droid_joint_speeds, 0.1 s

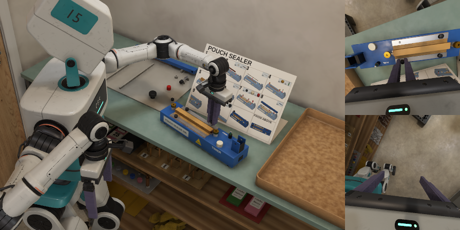R joints 161 78 -117 125 -53 116 -128, 260 -340 265, 0 0 -100, 0 -100 0, 128. L joints 88 44 -79 84 -93 100 96, 528 269 94, 0 0 -100, -83 56 0, 14. Torso joints 342. Base. Camera 581 -1134 1250, -12 77 -63, 98 18 3

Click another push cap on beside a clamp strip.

[0.00, 0.00, 0.00, 0.00, 0.00, 0.00, 0.00, 0.00, -0.04, -0.01, -0.01, -0.02, -0.03, -0.04, -0.01, 0.95, 0.000, 0.000, 0.000, 0.00]
